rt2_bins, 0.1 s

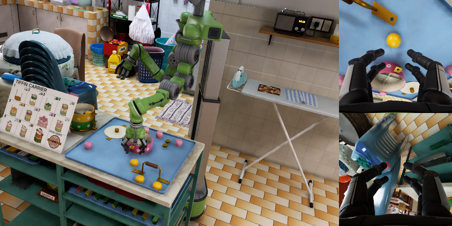R 516 -265 954, 52 -9 -85, -39 86 -33, 35, tips 18 -26 147, 18 25 146, -18 25 146, -18 -26 146. L 322 590 899, 2 -13 -99, 100 6 1, 49, tips 19 33 146, 18 -32 147, -18 -32 147, -18 32 146. Base. Camera 255 1835 1761, -6 -89 -46, -99 1 11

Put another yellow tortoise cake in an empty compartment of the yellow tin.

0 128 128 128 128 128 128 183 128 128 128 128 128 128 128 128 128 128 128 128 127 128 127 128 128 130 153 128 128 128 128 128 128 128 128 128 128 128 128 128 128 128
